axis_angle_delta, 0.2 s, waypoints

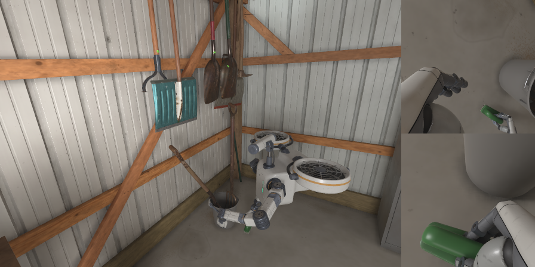R 82 -246 89, 5 49 -87, 76 -59 -29, 3, tips 14 32 124, 20 54 127, 4 46 121, -12 47 122, -27 58 109. L 381 41 472, -59 -72 -36, -50 -1 86, 96, tips 15 12 123, 21 -106 124, 4 -106 125, -13 -107 122, -28 -104 102. Camera 675 1233 1533, -12 -94 -31, -99 14 -5

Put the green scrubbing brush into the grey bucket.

right position: 0.8 0.0 3.9; rotation: 0.28 -0.93 0.23 0.1; gripper: 0.0; thumb: 0.5 3.4 -1.5; index: -0.1 -2.4 -1.1; middle: 0.0 0.0 0.0; ring: 0.0 0.0 0.0; little: -0.1 -0.2 0.0
